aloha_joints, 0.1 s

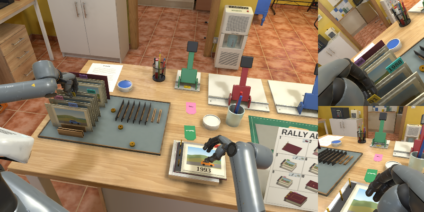R joints 35 64 -23 99 97 -62 17, 613 -215 135, -21 54 -82, 93 36 -1, 36, tips 16 21 123, 26 73 125, 6 74 125, -13 40 67. L joints 31 102 -34 117 64 -57 62, 577 439 181, 6 3 -100, -93 -35 -6, 13, tips 16 -32 123, 25 -62 125, 6 -61 124, -13 -40 67. Torso joints 554. Base. Camera 12 -329 870, 66 37 -65, 50 -86 3
[0.537, 1.788, -0.598, 2.039, 1.114, -0.995, 1.085, 0.13, 0.016, -0.032, 0.123, 0.025, -0.062, 0.125, 0.006, -0.061, 0.124, -0.013, -0.040, 0.067, 0.614, 1.111, -0.403, 1.722, 1.699, -1.079, 0.300, 0.37, 0.016, 0.021, 0.123, 0.026, 0.073, 0.125, 0.006, 0.074, 0.125, -0.013, 0.040, 0.067, 0.554, 0.000, 0.000, 0.000]

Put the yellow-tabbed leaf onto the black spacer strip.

[0.508, 1.761, -0.621, 2.037, 1.049, -0.975, 1.125, 0.14, 0.017, -0.032, 0.123, 0.025, -0.062, 0.125, 0.006, -0.061, 0.124, -0.013, -0.040, 0.066, 0.613, 1.111, -0.402, 1.722, 1.700, -1.079, 0.299, 0.38, 0.016, 0.021, 0.123, 0.026, 0.073, 0.125, 0.006, 0.074, 0.125, -0.013, 0.040, 0.066, 0.554, 0.000, 0.000, 0.000]
